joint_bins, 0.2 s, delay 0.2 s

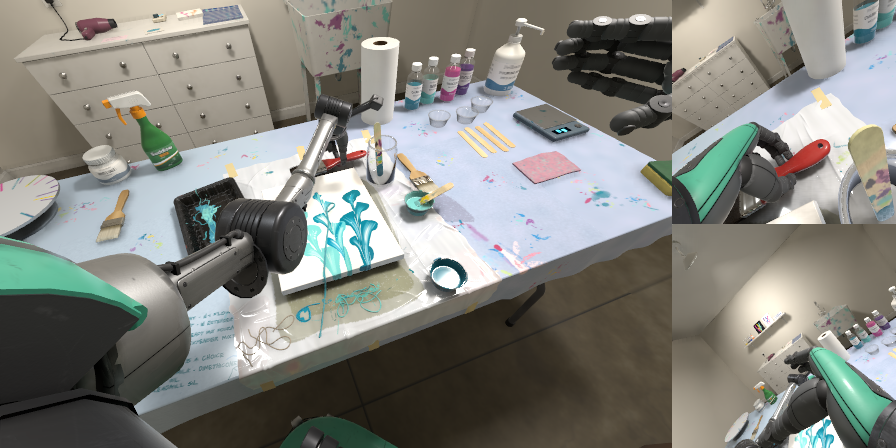R joints 38 31 -10 114 -76 56 -142, 466 -46 397, -33 94 -9, 92 34 21, 96, tips 15 -12 123, 21 106 124, 4 106 125, -13 107 122, -28 104 102. L joints 61 4 12 44 157 62 -140, 729 347 36, 9 -10 -99, -71 -70 1, 17, tips 14 -30 124, 24 -63 126, 6 -61 126, -10 -40 61, -21 -39 55. Torso joints 221. Camera 141 38 508, 57 34 -75, 44 -89 -7

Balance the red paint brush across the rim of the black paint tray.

128 128 128 128 128 128 128 255 128 128 128 128 128 128 128 128 128 128 128 128 128 128 128 100 127 131 181 125 140 124 6 128 128 128 128 128 128 128 128 128 128 127 126 128 127 127 128
